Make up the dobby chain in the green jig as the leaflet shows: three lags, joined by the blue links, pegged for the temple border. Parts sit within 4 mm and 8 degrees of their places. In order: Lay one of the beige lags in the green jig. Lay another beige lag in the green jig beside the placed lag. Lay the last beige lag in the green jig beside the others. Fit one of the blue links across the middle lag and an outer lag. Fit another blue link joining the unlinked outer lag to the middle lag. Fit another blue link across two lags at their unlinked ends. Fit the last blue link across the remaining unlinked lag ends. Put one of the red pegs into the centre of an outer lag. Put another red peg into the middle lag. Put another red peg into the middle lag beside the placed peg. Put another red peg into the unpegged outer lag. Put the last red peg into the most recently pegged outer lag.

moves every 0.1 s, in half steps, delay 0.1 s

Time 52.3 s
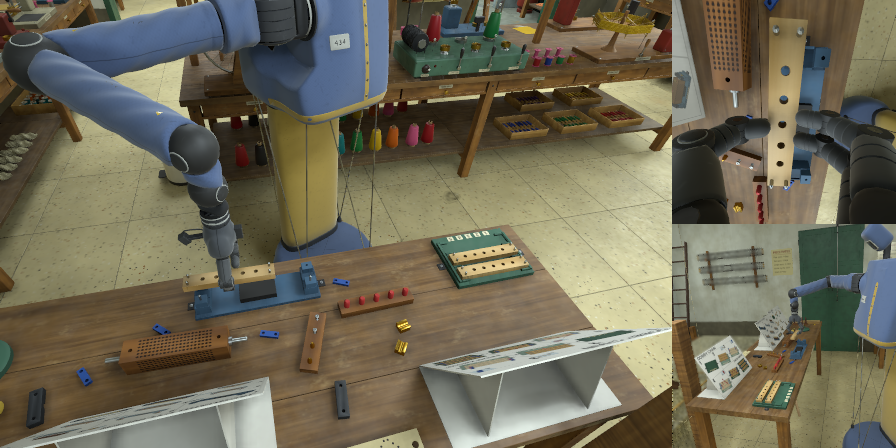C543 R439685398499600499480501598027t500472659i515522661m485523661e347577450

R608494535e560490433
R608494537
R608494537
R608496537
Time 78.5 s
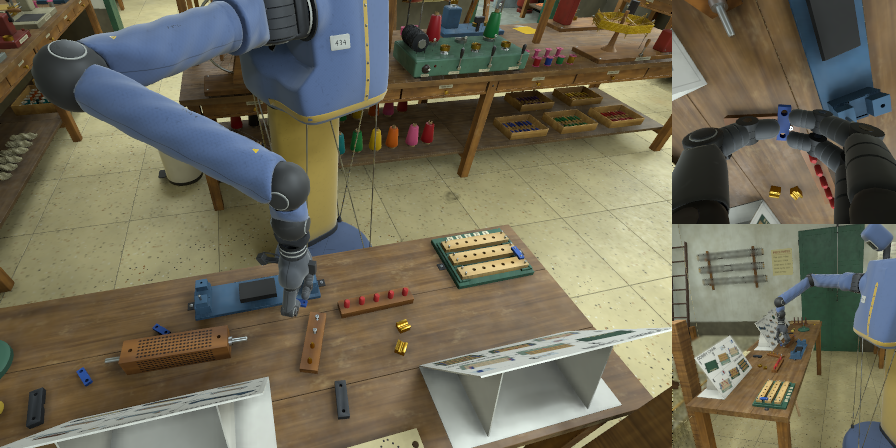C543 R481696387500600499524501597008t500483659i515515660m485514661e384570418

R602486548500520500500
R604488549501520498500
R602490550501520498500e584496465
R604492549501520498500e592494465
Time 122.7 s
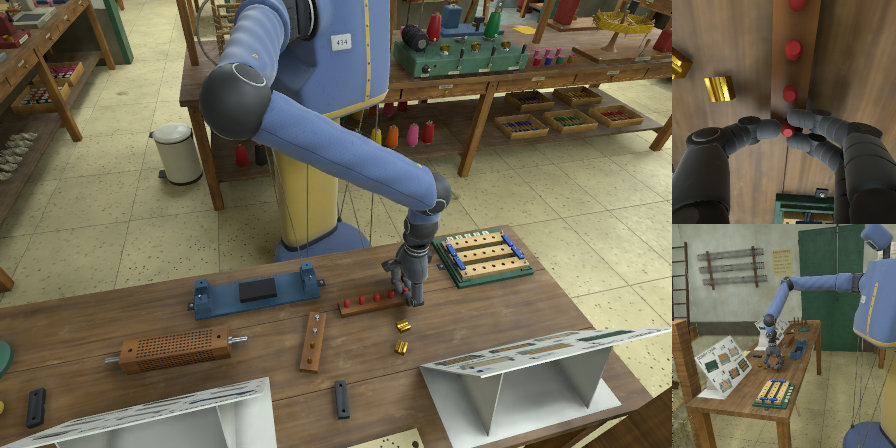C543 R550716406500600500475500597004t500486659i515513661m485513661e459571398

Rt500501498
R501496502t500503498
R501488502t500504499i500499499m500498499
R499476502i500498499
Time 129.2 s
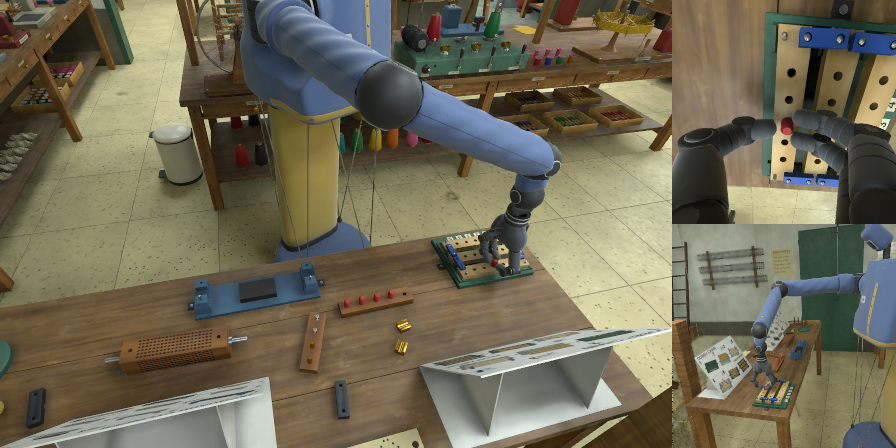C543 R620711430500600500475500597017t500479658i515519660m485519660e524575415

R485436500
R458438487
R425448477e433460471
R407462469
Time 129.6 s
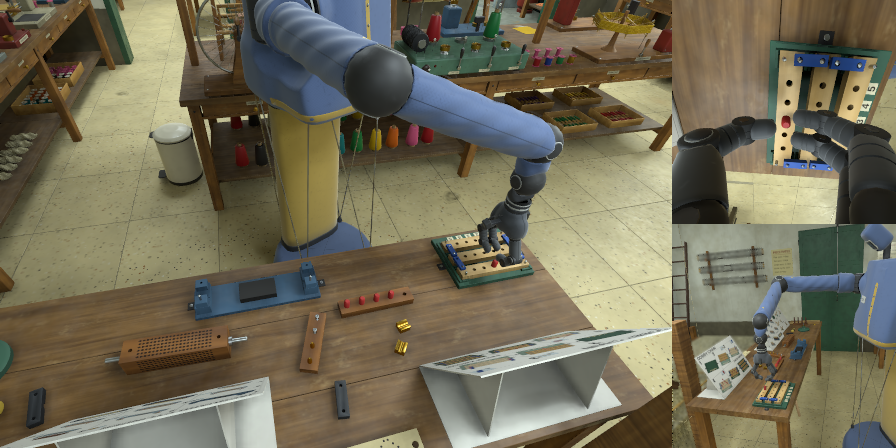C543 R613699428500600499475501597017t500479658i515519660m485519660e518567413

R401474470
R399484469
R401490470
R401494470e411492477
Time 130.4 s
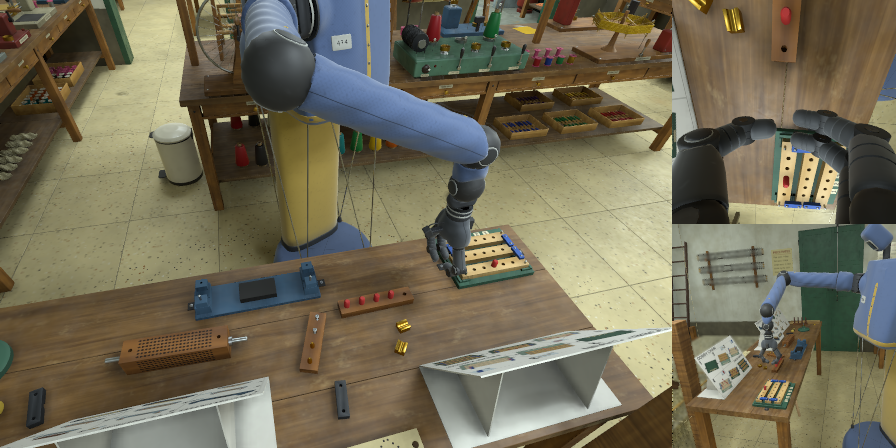C543 R571694414501600500475500597017t500479658i515519660m485519660e477559401

R401508468
R402516470e411508496
R408520472
R427528478
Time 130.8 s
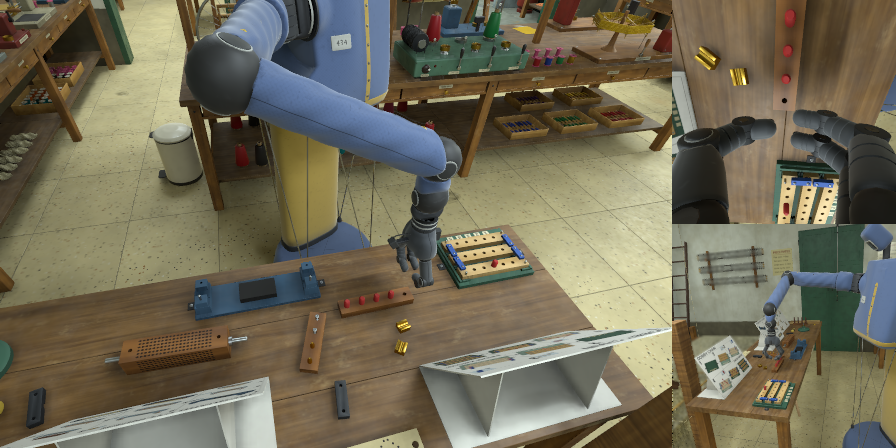C543 R550697407501600500475500597017t500479658i515519660m485519660e456560399

R445534483
R469532491
R486524498
R497514503
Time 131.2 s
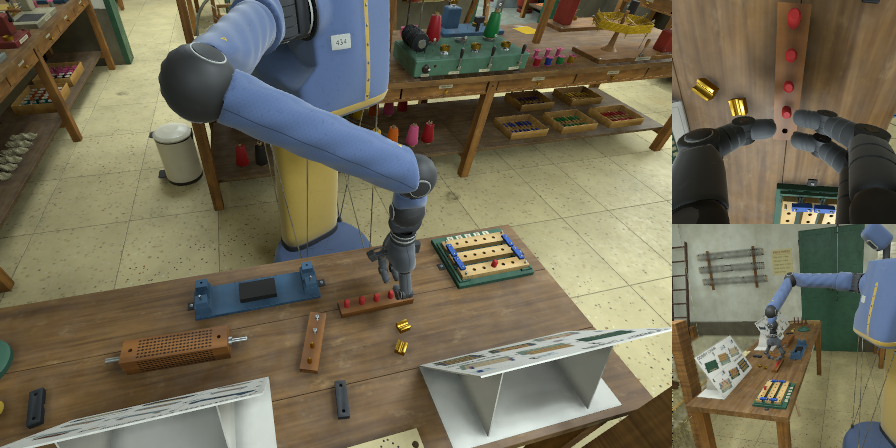C543 R540704403500600500475500597017t500479658i515519660m485519660e446564399

hold
hold
hold
R502514501
R504530501e515518498
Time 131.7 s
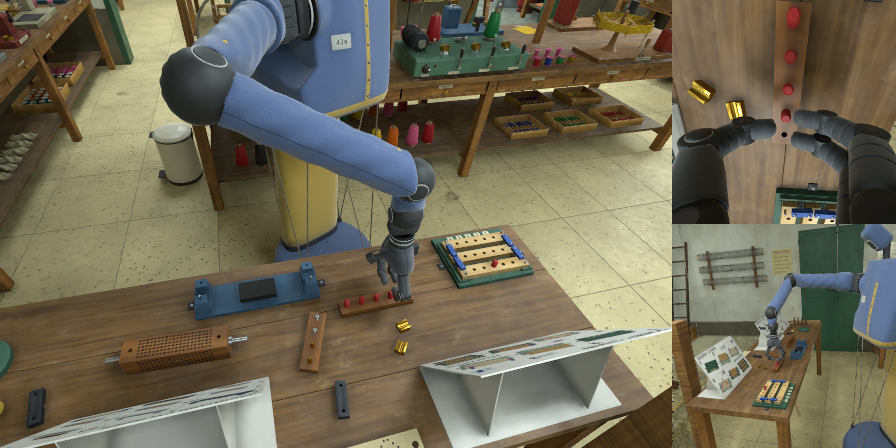C543 R540705403500600500475500597017t500479658i515519660m485519660e445565399

R504538501
R501534502
R501528502
R501520502
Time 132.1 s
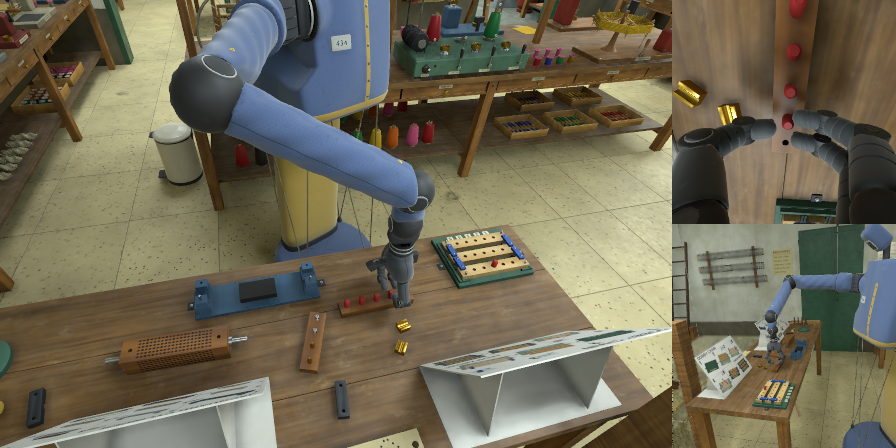C543 R540713403500600500475500597017t500479658i515519660m485519660e448569399

R499510504
R499502504
hold
hold
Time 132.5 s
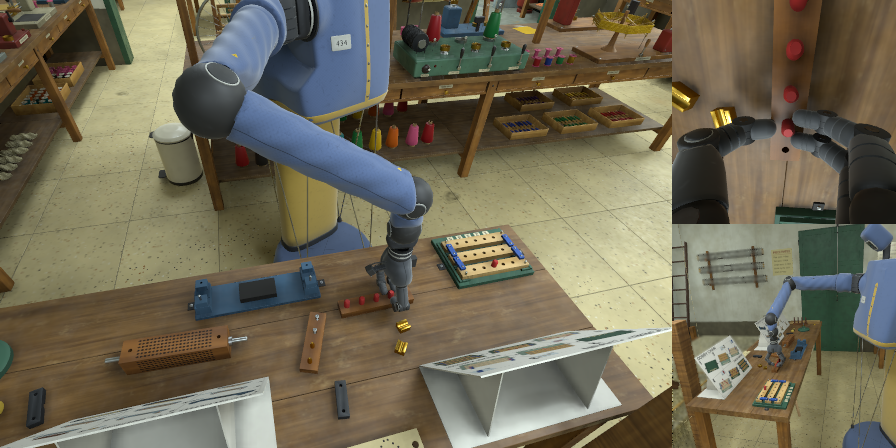C543 R540716403500600500475500597017t500479658i515519660m485519660e449571398

Rt500505500i500495500m500495500
hold
Rt500505500i500495500m500495500
Rt500503500i500495500m500495500
Rt500503500i500495500m500495500
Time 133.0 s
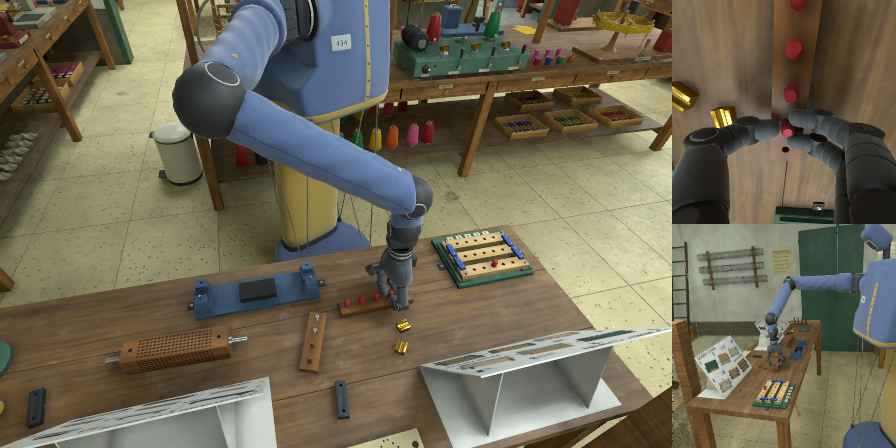C543 R540716403500600500475500597007t500485658i515514660m485514660e449571398

Rt500498500i500495500m500495500
Rt500500499i500499499m500499499
Rt500501499
R501492502
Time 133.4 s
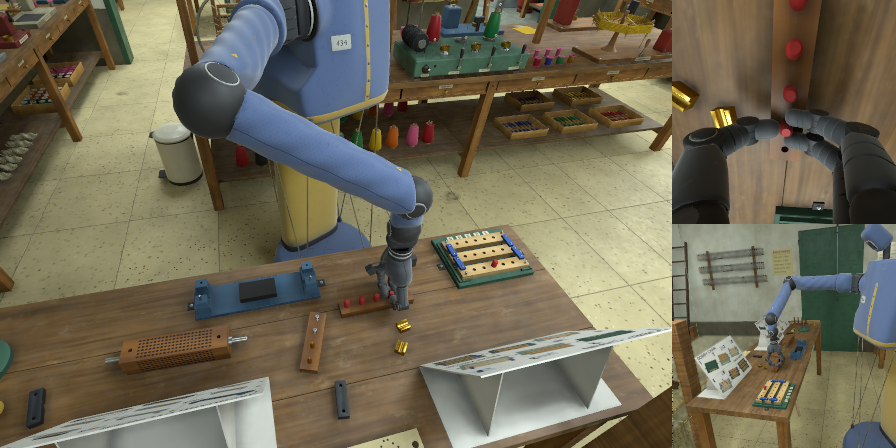C543 R540716403500600500475500597004t500484658i515511660m485511660e449571398

R501482502t500503499i500498499m500498499
R501470502
R499460504
R499458502499502502500e496476501
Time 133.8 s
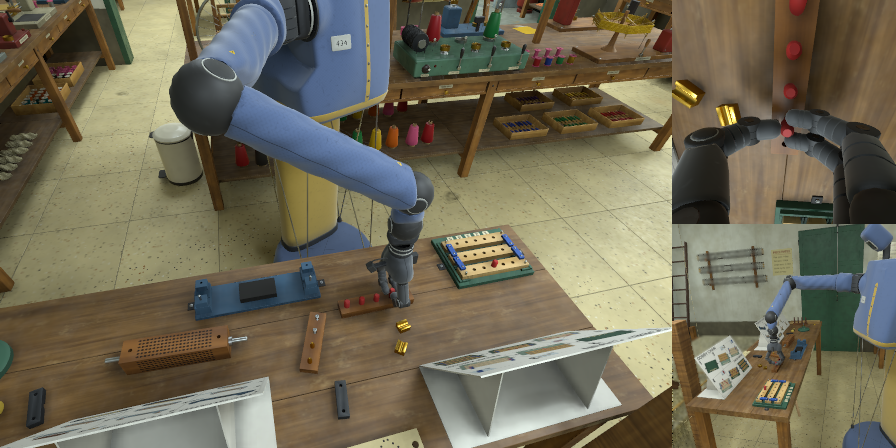C543 R540712403500600500475500597003t500485658i515511660m485512660e448569399

R499464502
R501476502
R499490504
hold
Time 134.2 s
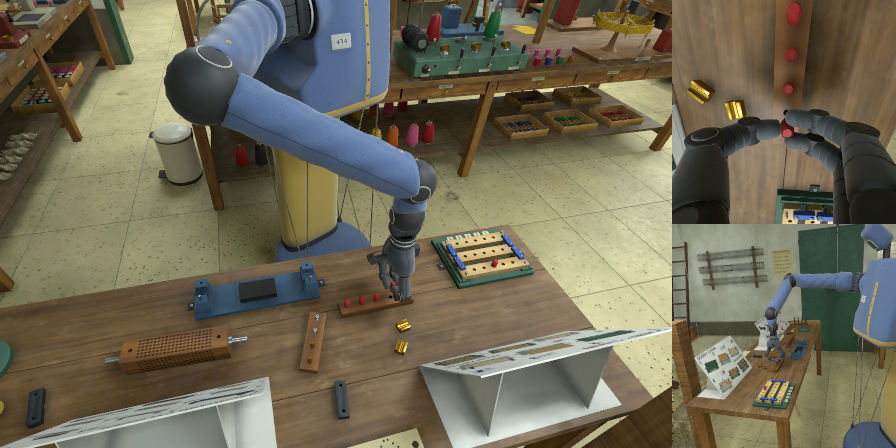C543 R540706403500600500476500597003t500486658i515511660m485511660e447565399

hold
hold
R510476507
R525456514
R554448529
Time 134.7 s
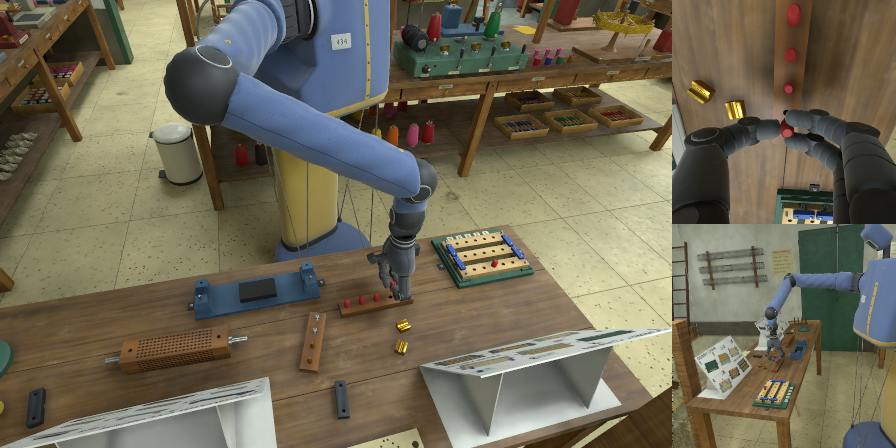C543 R541705404500600500476500597003t500486658i515511660m485511660e447564399

R579456543e569478500
R596468550e594488501
R601476552e595492504
R603484554e598498507
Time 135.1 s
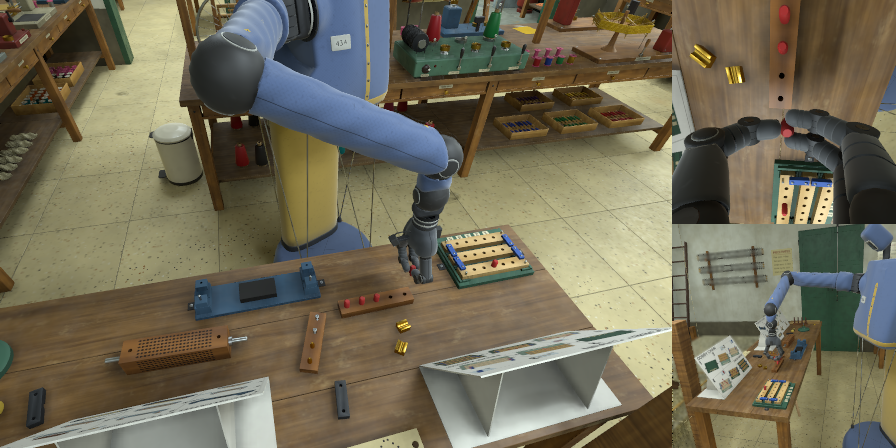C543 R556696411500600500476500597003t500486658i515511660m485511660e461560399

R602490556e601508510
R605490555e604508515
R606496555501498498500e601512518
R605500555e603512525
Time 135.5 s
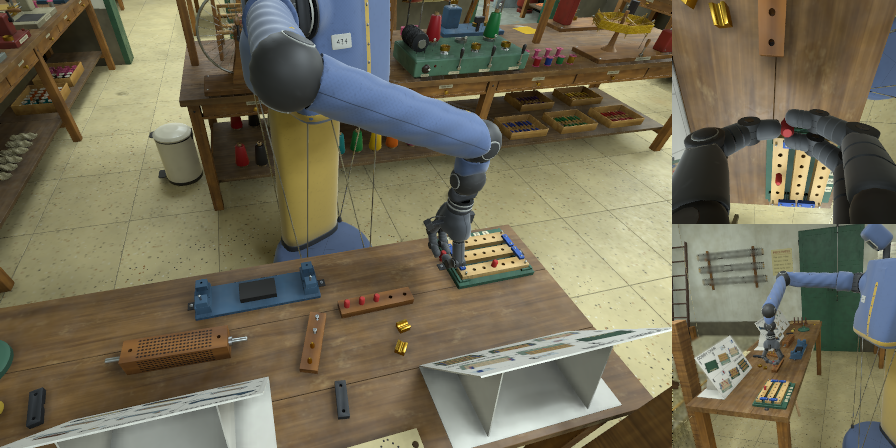C543 R578693422499600500476500597003t500486658i515511660m485511660e483559402

R605500555
R603504554
R603508554
R599518553e600524541
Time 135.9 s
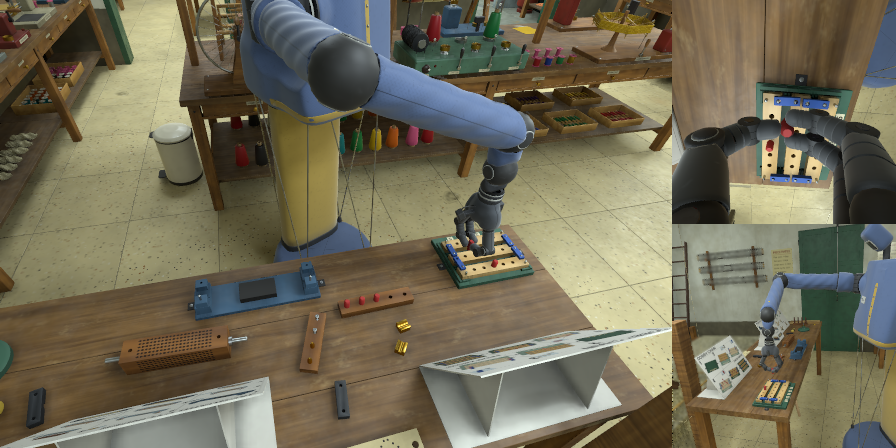C543 R600694433500600500475500597003t500486658i515511660m485511660e505562408

R595528552
R580536541
R559544533
R532540518
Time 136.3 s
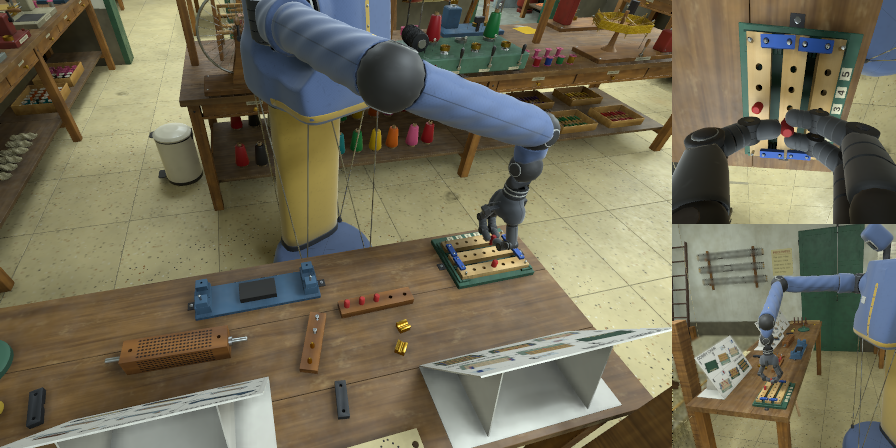C543 R620700443499600500475499597003t500486658i515511660m485511660e525568417

R512532508
R503516503
R501504502
hold
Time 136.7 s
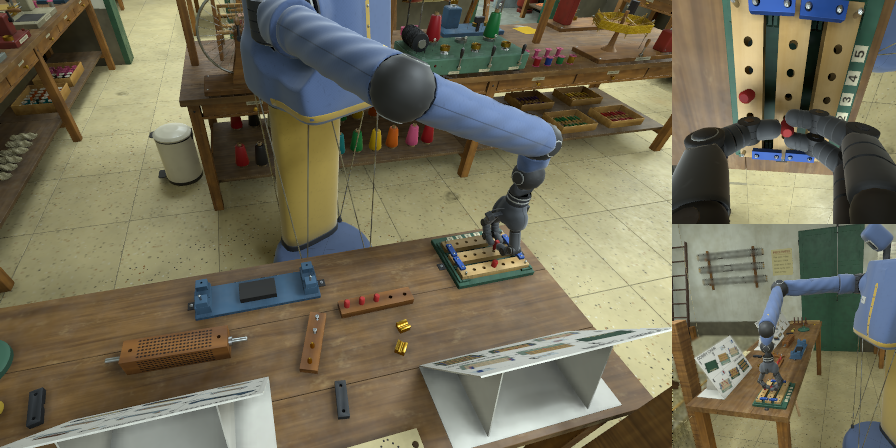C543 R624708445500600500475500597003t500486658i515511660m485511660e530573419

R499498504
hold
hold
R499504502
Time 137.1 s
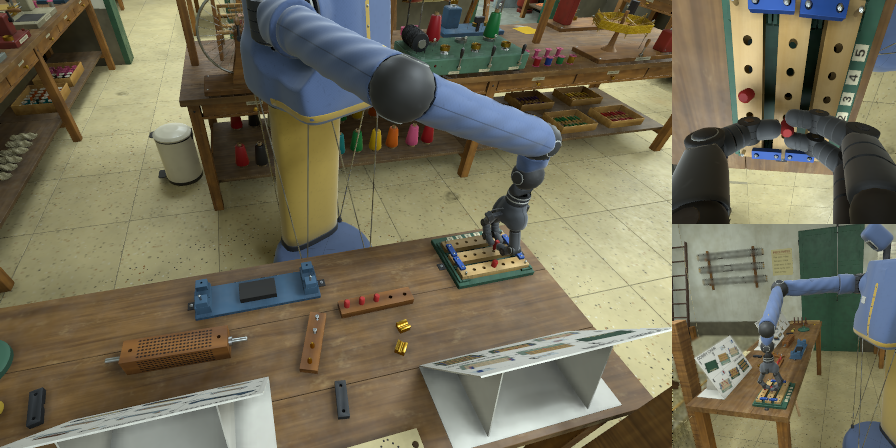C543 R624708445500600500475500597003t500486658i515511660m485511660e530573419

R499510504
R499512504
R501508502
R501504502
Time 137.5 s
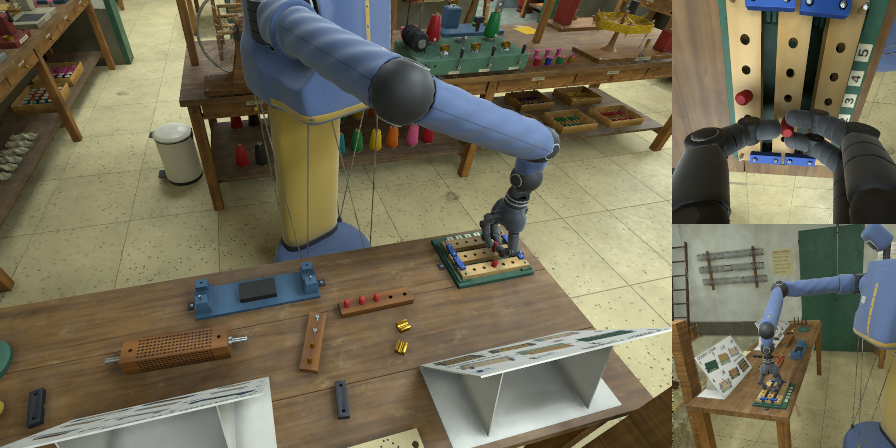C543 R624710445500600500475500597003t500486658i515511660m485511660e530575419

hold
hold
hold
R499504502
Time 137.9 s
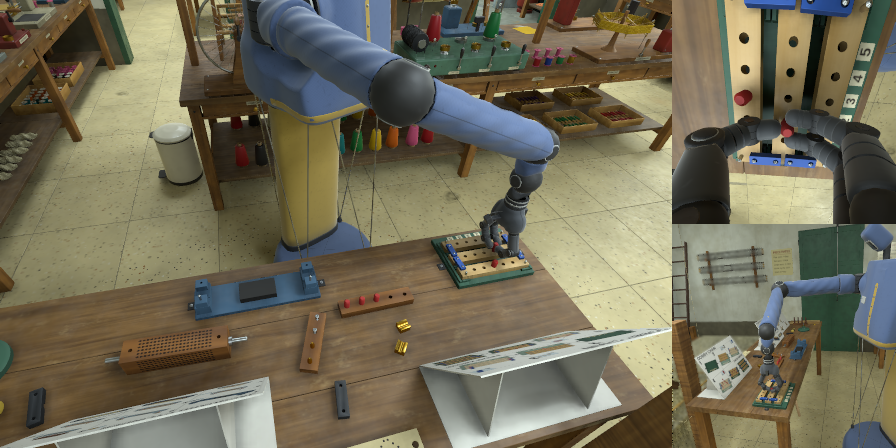C543 R624710445500600500475500597003t500486658i515511660m485511660e530575419

R499508502
R499510502
R501508502i500499500
hold
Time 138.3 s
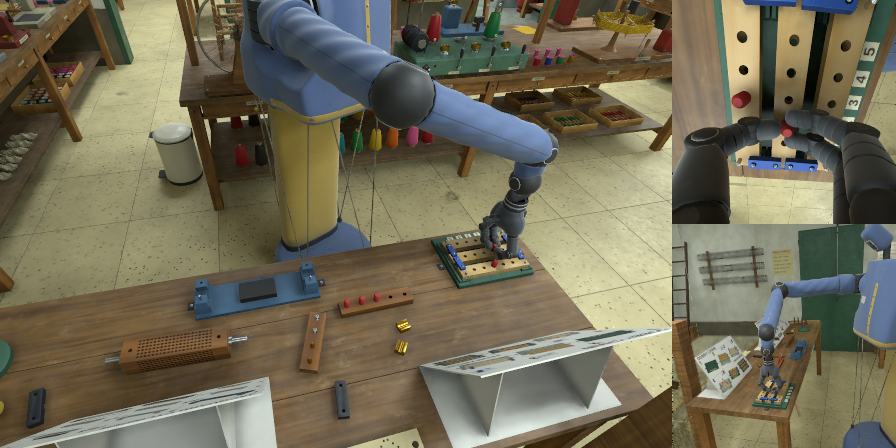C543 R624713445500600500475500597003t500486658i515511660m485511660e530577419

hold
hold
R499498502t500501500i500500499m500499500
Rt500498500i500503500m500502500
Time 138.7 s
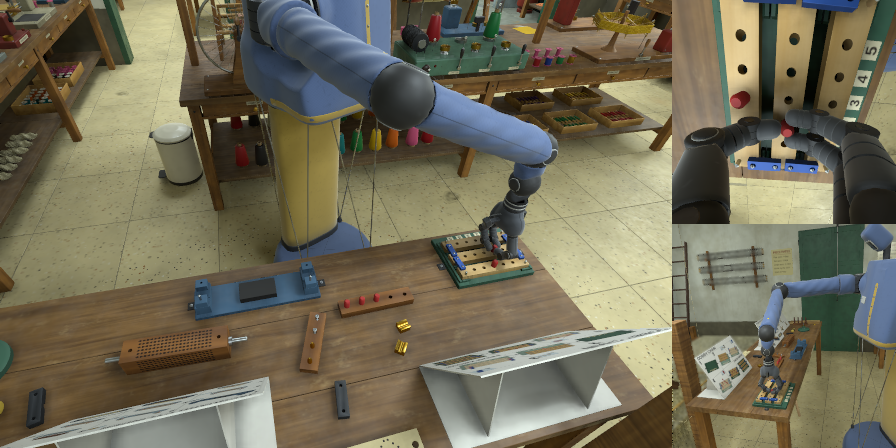C543 R624713445500600500475500597003t500486658i515511660m485511660e531577419

Rt500495500i500506500m500506500
Rt500495501i500507501m500507500
hold
Ri500503500
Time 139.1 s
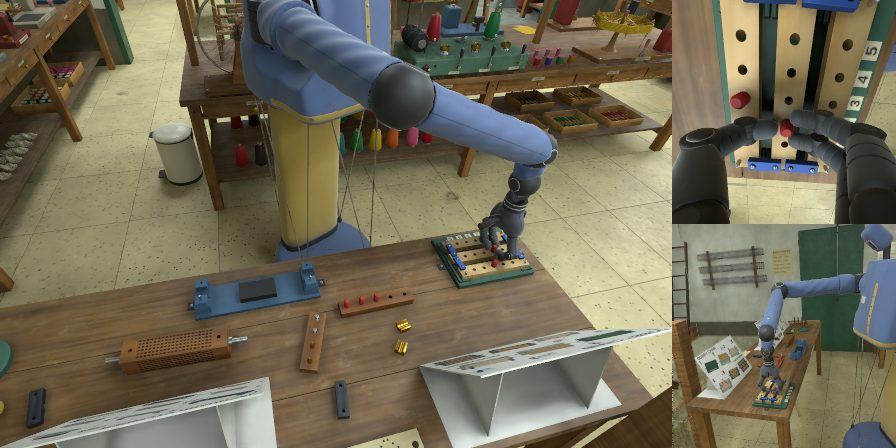C543 R624713445500600500475500597013t500481659i515517660m485517660e531577419

Rt500499500
hold
R499488502t500499500i500501500m500501500
R499470504t500499500
R496448501e493466496
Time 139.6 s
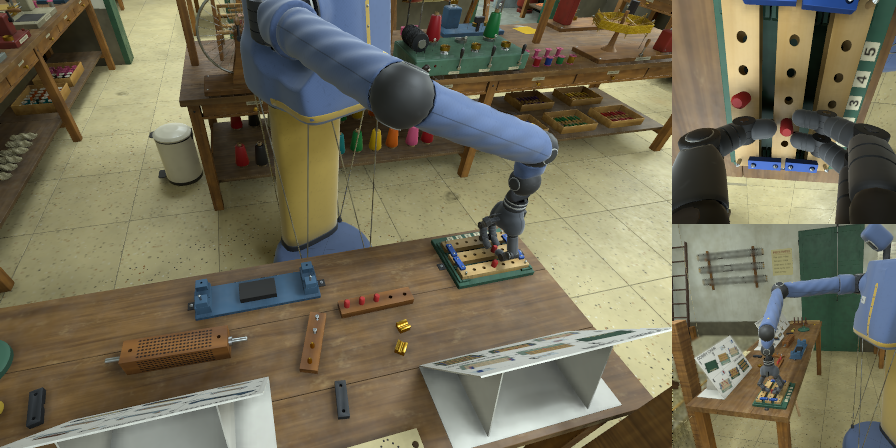C543 R624712445500600500475500597017t500480659i515519660m485519660e530577419

R489434496
R464436487
R433448471
R410460460
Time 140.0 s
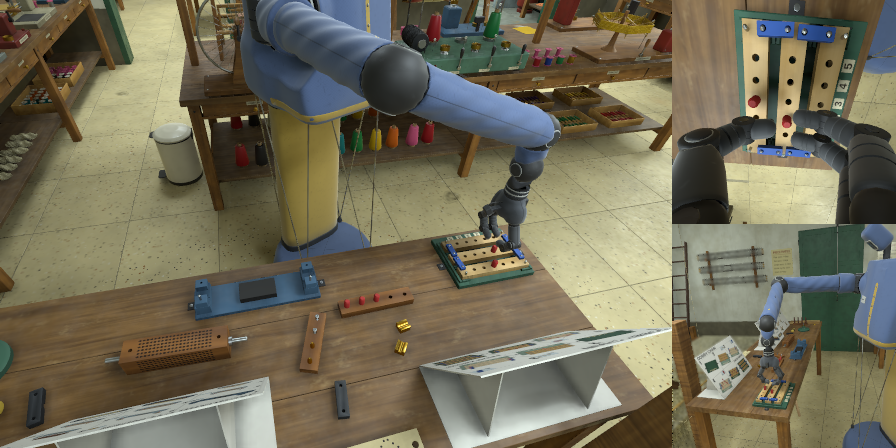C543 R618699443500600500475501597018t500479659i515519660m485520660e525568417

R401472455e408476459
R399482455e407480463
R401486455e407484468
R401492455e406490471
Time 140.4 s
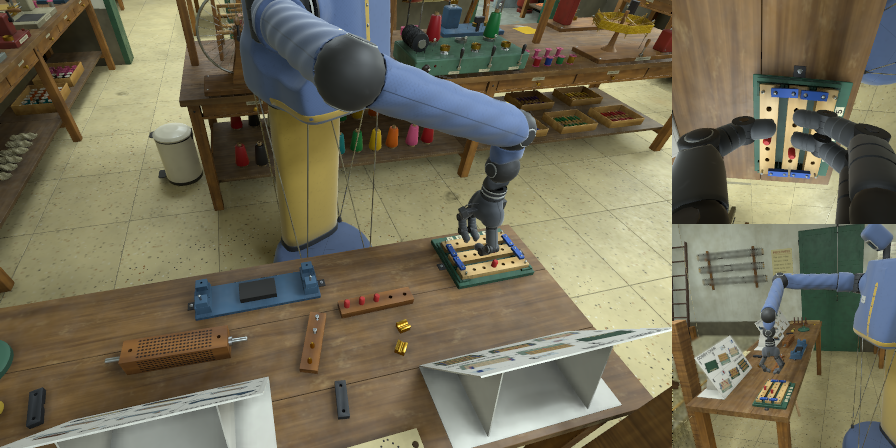C543 R598694433501600500475500597018t500479659i515519660m485520660e505562408

R397494454
R397496454
R397496454
R399500455e404500485
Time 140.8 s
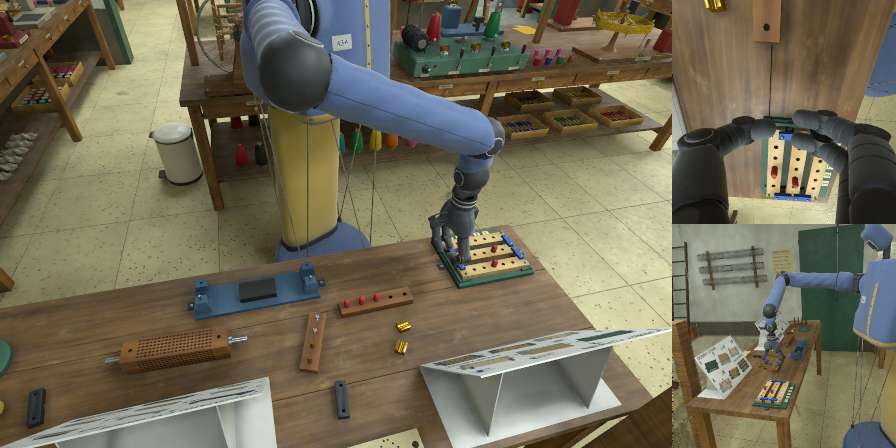C543 R576693422501600500475500597018t500479659i515519660m485520660e483560402

R399502455e405500490
R401504455e404500494
R399508455e401506497
R399510455e398508500
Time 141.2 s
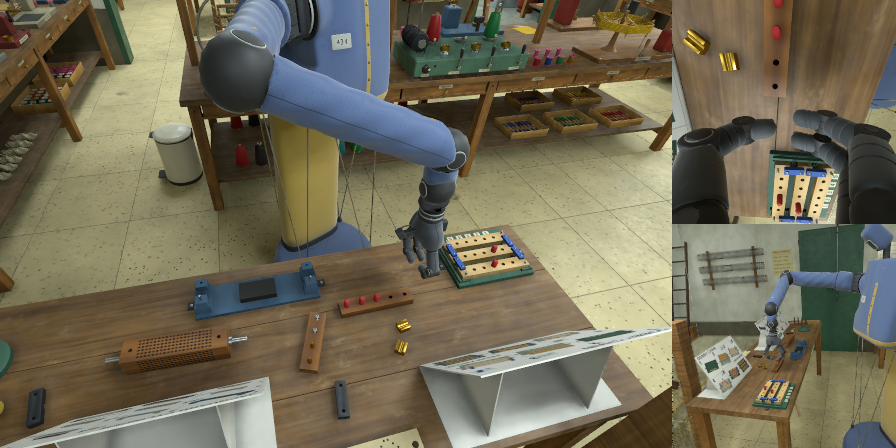C543 R555695412501600500475500597018t500479659i515519660m485520660e461559399

R401516455e401512503
R414522461e421516505
R432528469e440520505
R454532480e461522503
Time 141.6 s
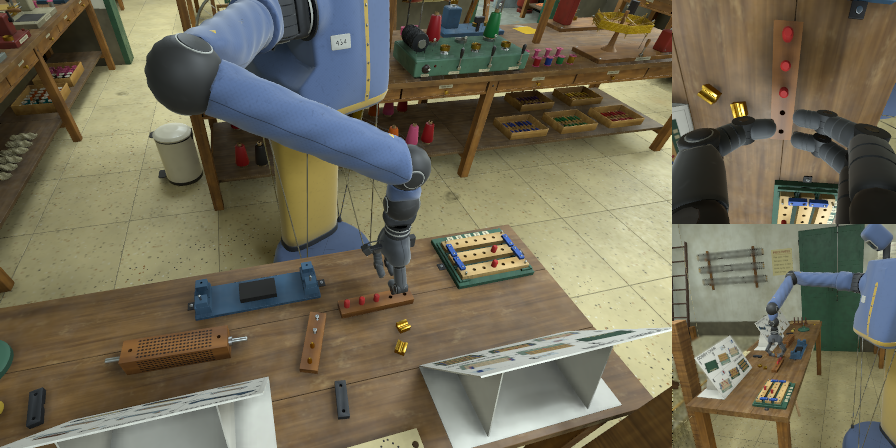C543 R535699403501600501475500597018t500479659i515519660m485520660e441561400

R474530490
R490518497
R498508501
hold
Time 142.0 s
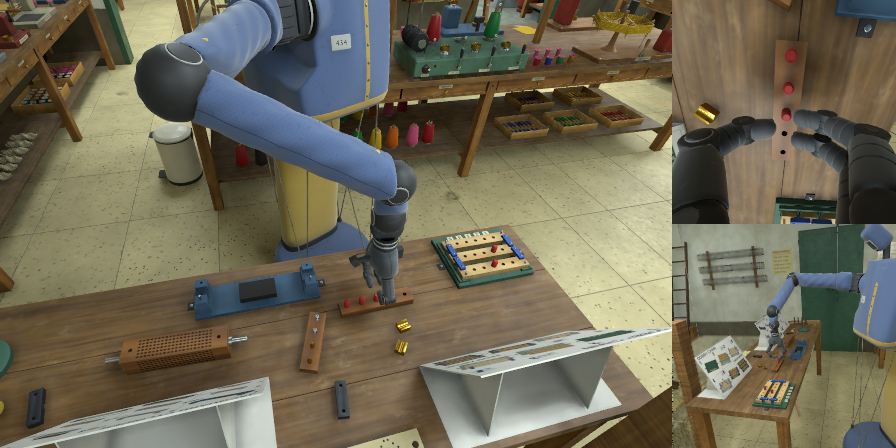C543 R530705401500600501475500597018t500479659i515519660m485520660e436564400

hold
hold
R501514502
R504530501498500501500
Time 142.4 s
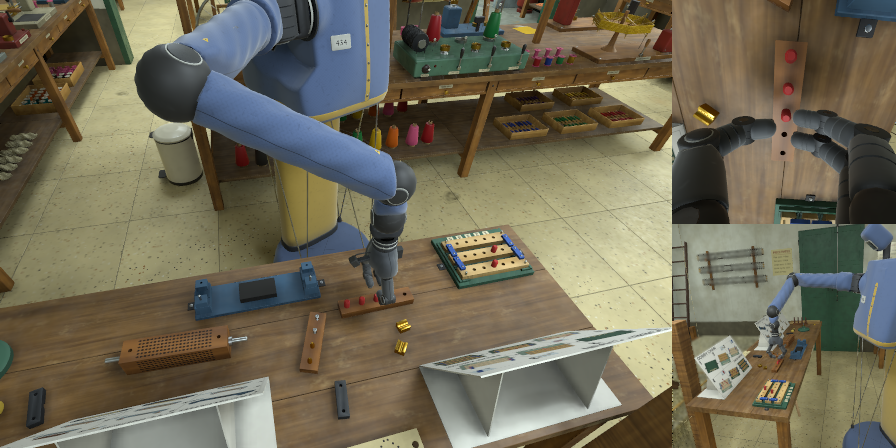C543 R530705401500600500475500597018t500479659i515519660m485520660e436564400

R501538502
R501534502
R499528502
R501520502
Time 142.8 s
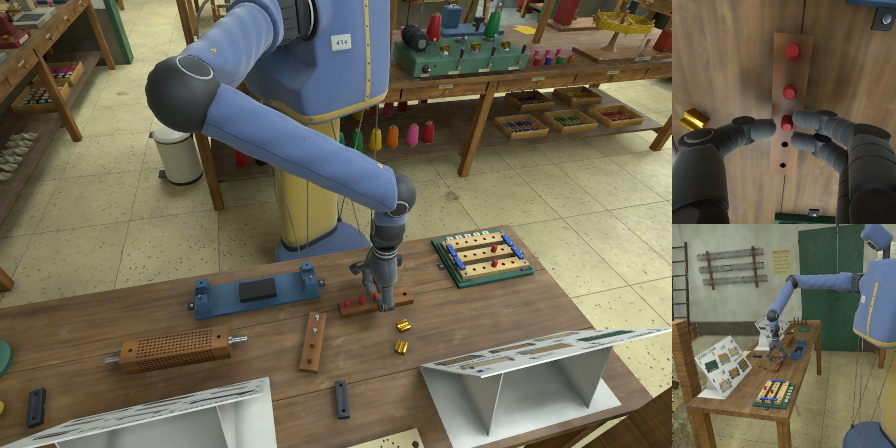C543 R530713401499600500475500597018t500479659i515519660m485520660e438569399

R501510502
Re504498499
hold
hold
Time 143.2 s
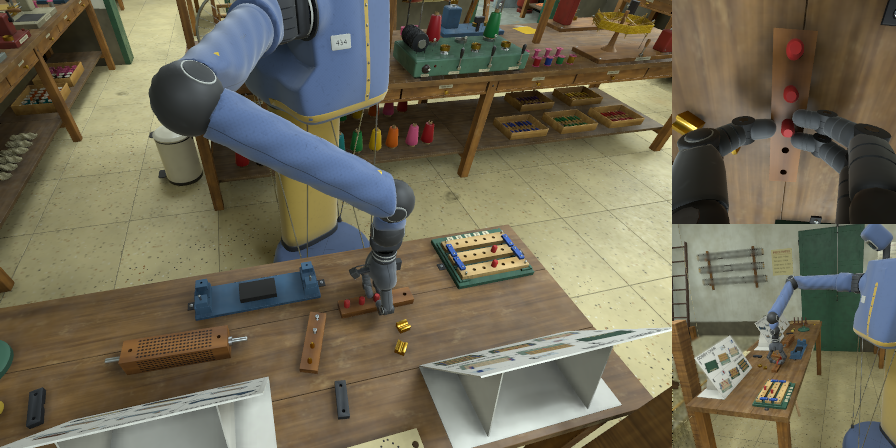C543 R530716401500600499475500597018t500479659i515519660m485520660e440570399

Rt500505500i500496500m500496500
Ri500495500m500495500
Rt500505500i500495500m500495500
Rt500504500i500495500m500495500
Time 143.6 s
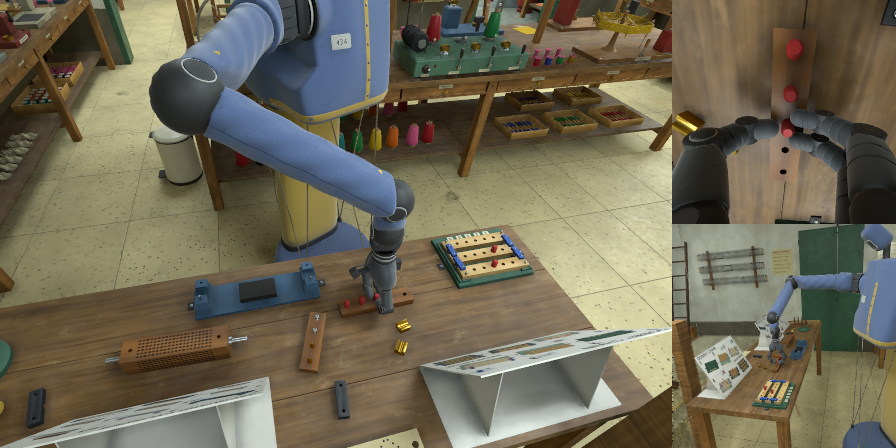C543 R530716401500600499475501597010t500483659i515516660m485516660e440570399

Rt500503500i500495500m500495500
Rt500500499i500495500m500495500
Ri500499499m500499499
Rt500501498i500499498m500499498
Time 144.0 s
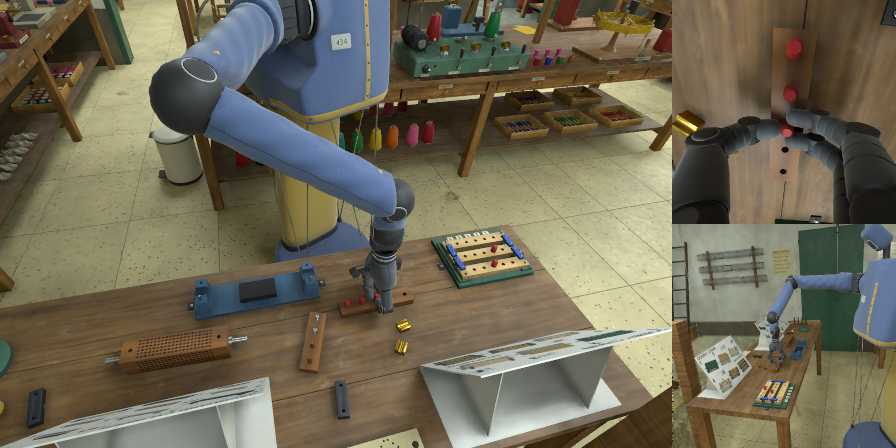C543 R530716401500600499475501597004t500485659i515511661m485512661e440570399

R499494502
R499486502t500503499i500498499m500498499
R501476504
R501466504
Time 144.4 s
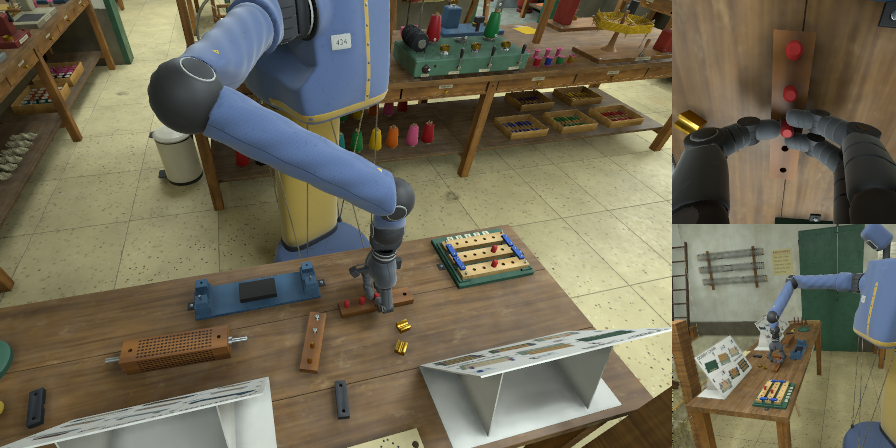C543 R530714401500600499475501597003t500485658i515511659m485512660e439569399

R499458502
R499462502
R499468502
R501480502
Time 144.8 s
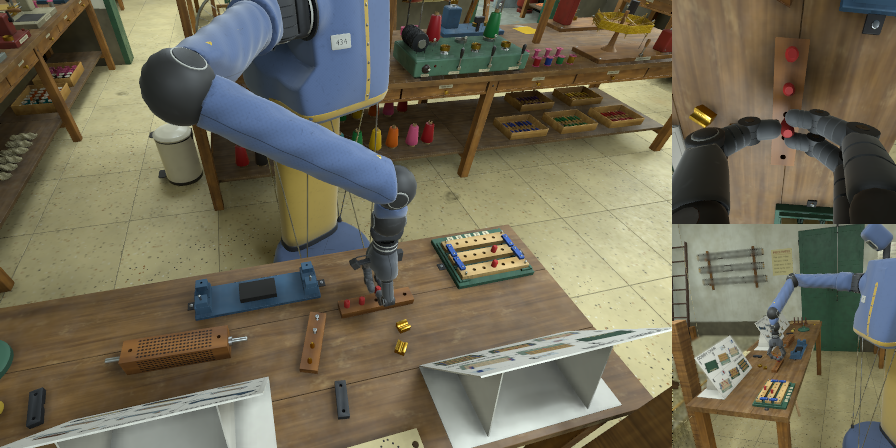C543 R530707401500600499475501597003t500486658i515511659m485512660e437566400

hold
hold
hold
R508478507
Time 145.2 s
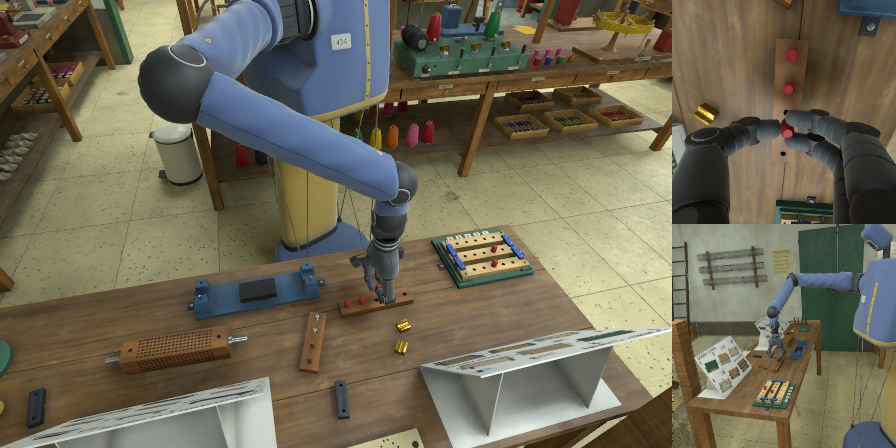C543 R530706401500600499475501597003t500486658i515511659m485512660e437565400

R519458514
R546450527e534474498
R571456541
R592464549
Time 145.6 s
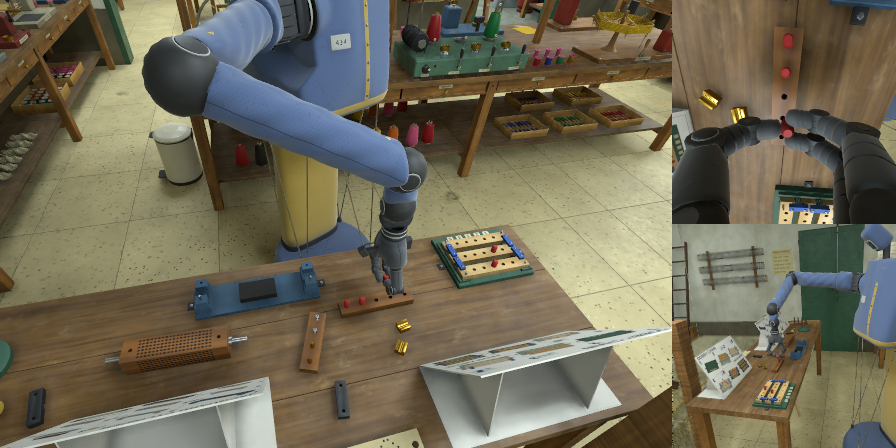C543 R537698404500600499475501597003t500486658i515511659m485512660e440561400

R597476553
R599484553e599498499
R599488553e597496503
R601492554501500498500e600500508
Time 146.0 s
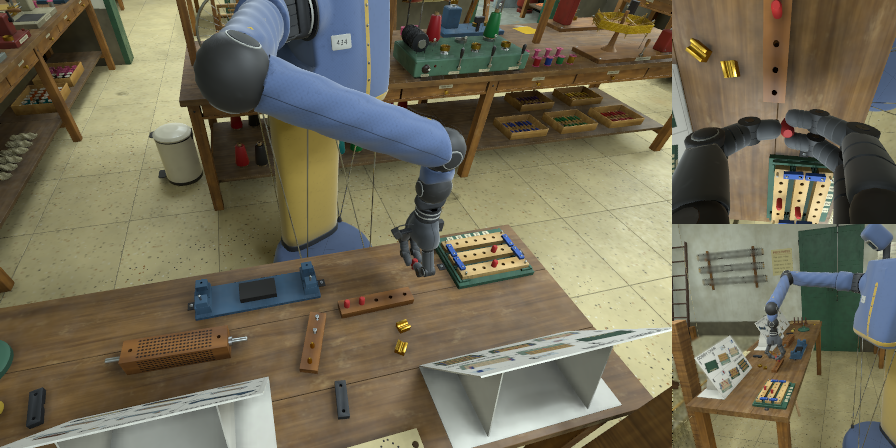C543 R557694415500600499475501597003t500486658i515511659m485512660e460559399

R598496555
R600496556
R601500554
R597508553e599518520
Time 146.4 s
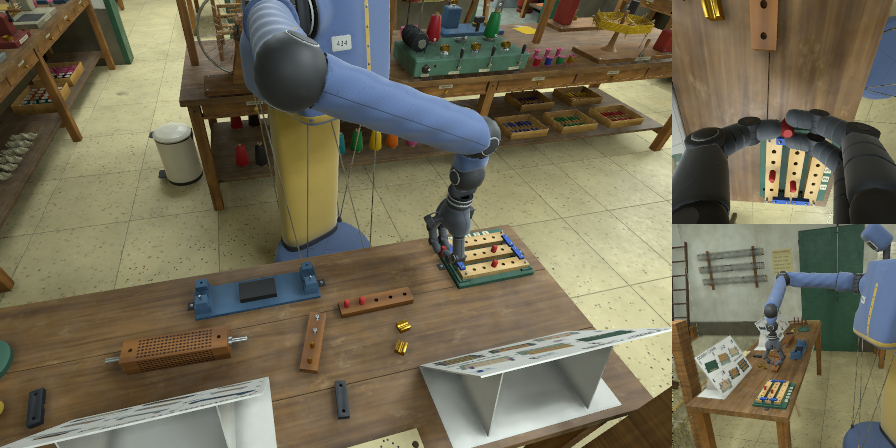C543 R578694426500600500475500597003t500486658i515511659m485512660e482560401

R598512555e599520524
R595520552e599522530
R585530549
R572536539501500498500
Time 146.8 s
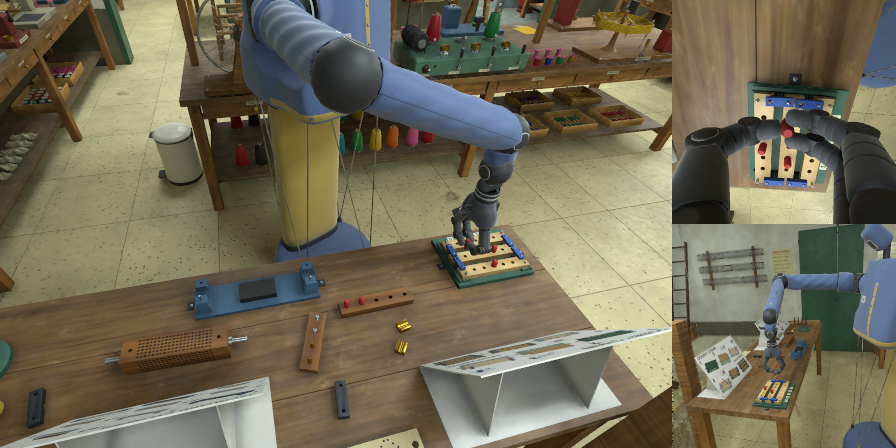C543 R599698436499600500475500597003t500486658i515511659m485512660e504563407

R552540528
R528540517
R512530508
R501516502
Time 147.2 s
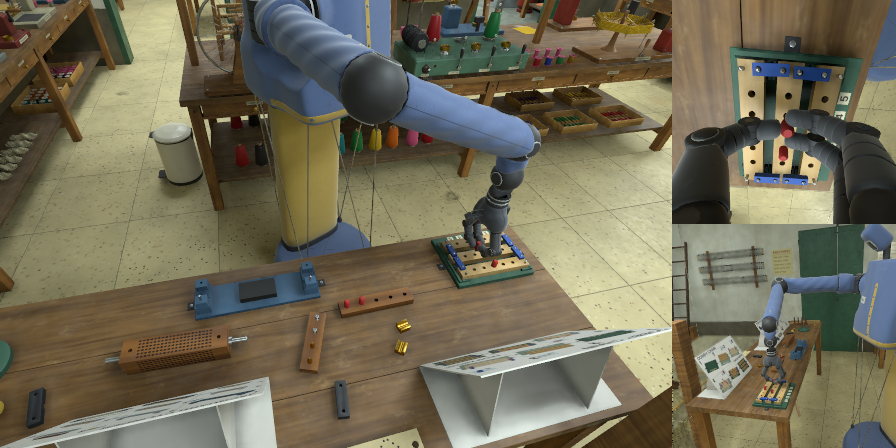C543 R608706441500600500475500597003t500486658i515511659m485512660e516570412

hold
hold
hold
R501504502
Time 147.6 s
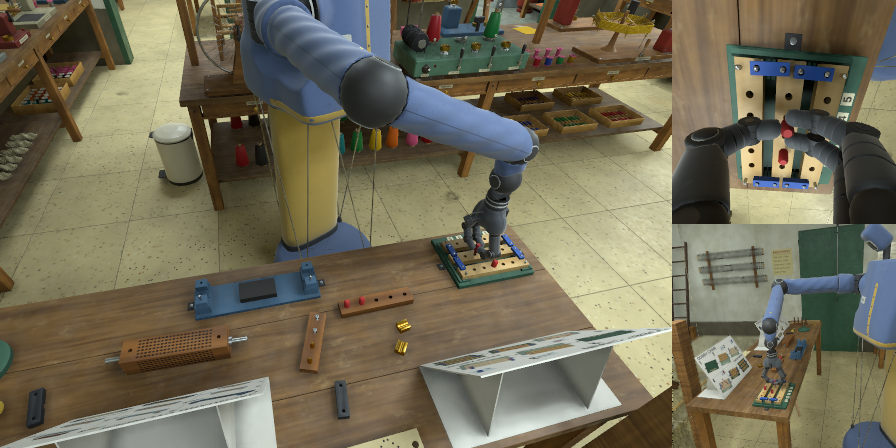C543 R608708441500600500475500597003t500486658i515511659m485512660e516572412

R499510504
R499512504
R499508502
R499504502
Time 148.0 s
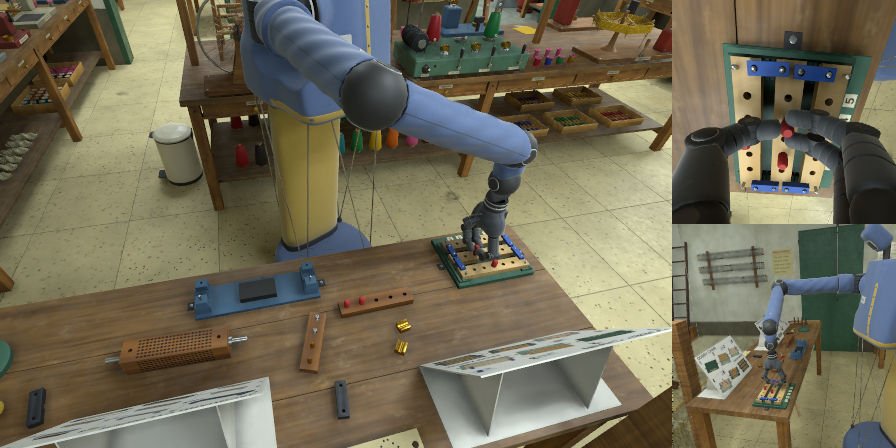C543 R608710441500600500475500597003t500486658i515511659m485512660e517573412

hold
hold
Ri500499500
R501498502t500501500m500499500
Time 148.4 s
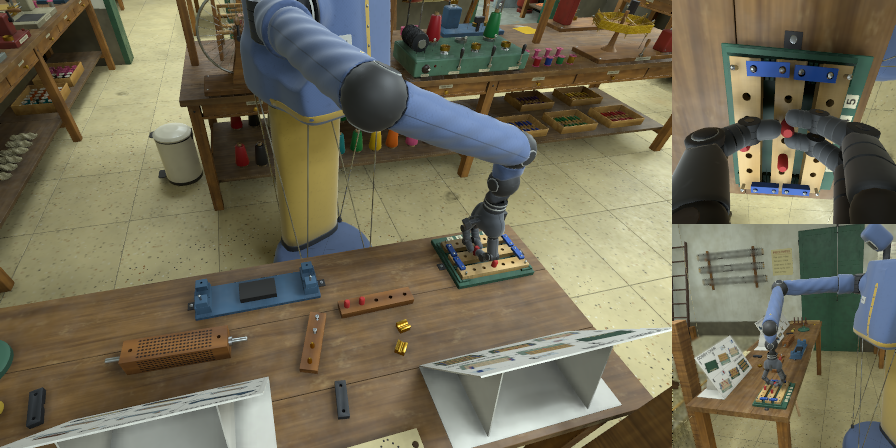C543 R608711441500600500475500597003t500486658i515511659m485512660e517574412

R501504502
R499508502
R499510502m500498499
R499508502
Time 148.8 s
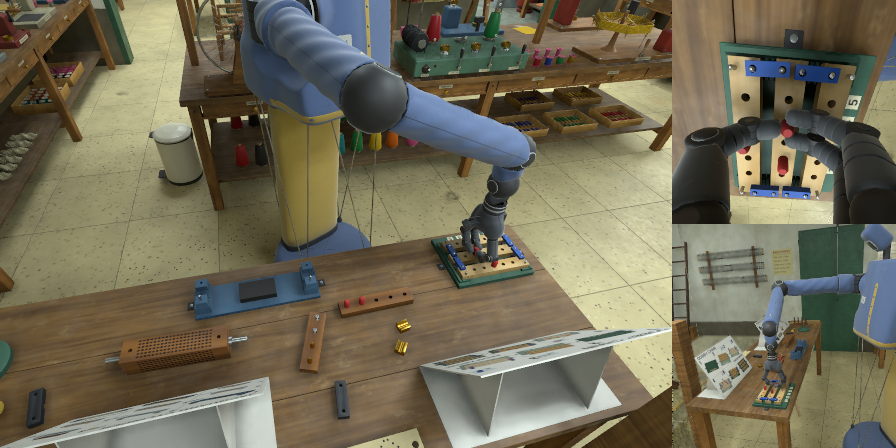C543 R608712441500600500475500597003t500486658i515511660m485512660e517575412

hold
hold
hold
hold
